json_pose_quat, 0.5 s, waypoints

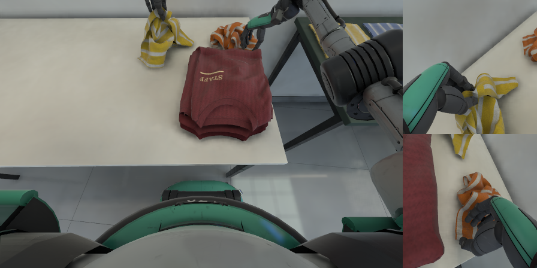R 735 -208 812, 0 0 -100, 65 76 0, 30, tips 15 24 125, 21 69 126, 4 69 126, -12 69 122, -28 72 109. L 746 137 929, 19 -2 -98, -98 9 -19, 0, tips 15 -38 125, 20 -52 126, 2 -49 126, -13 -47 122, -28 -49 110. Base. Head 0 54. Camera 157 0 1198, 40 0 -92, 0 -100 0
{"right": {"position": [0.735, -0.208, 0.812], "rotation": [0.000, 0.349, 0.937, -0.002], "gripper": 0.030, "thumb": [0.015, 0.024, 0.125], "index": [0.021, 0.069, 0.126], "middle": [0.004, 0.069, 0.126], "ring": [-0.012, 0.069, 0.122], "little": [-0.028, 0.072, 0.109]}, "left": {"position": [0.746, 0.137, 0.929], "rotation": [0.065, -0.672, 0.735, -0.072], "gripper": 0.000, "thumb": [0.015, -0.038, 0.125], "index": [0.020, -0.052, 0.126], "middle": [0.002, -0.049, 0.126], "ring": [-0.013, -0.047, 0.122], "little": [-0.028, -0.049, 0.110]}, "base": [0.000, 0.000, 0.000], "head": [-0.001, 0.950]}

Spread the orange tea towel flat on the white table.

{"right": {"position": [0.735, -0.208, 0.810], "rotation": [0.001, 0.349, 0.937, -0.002], "index": [0.021, 0.070, 0.126], "middle": [0.003, 0.069, 0.126], "ring": [-0.012, 0.070, 0.122], "little": [-0.027, 0.071, 0.109]}, "left": {"position": [0.746, 0.138, 0.929], "rotation": [0.061, -0.672, 0.735, -0.070], "thumb": [0.019, -0.075, 0.105], "index": [0.019, -0.031, 0.116], "middle": [0.005, -0.039, 0.120]}, "base": [0.000, -0.001, 0.000], "head": [-0.001, 0.939]}
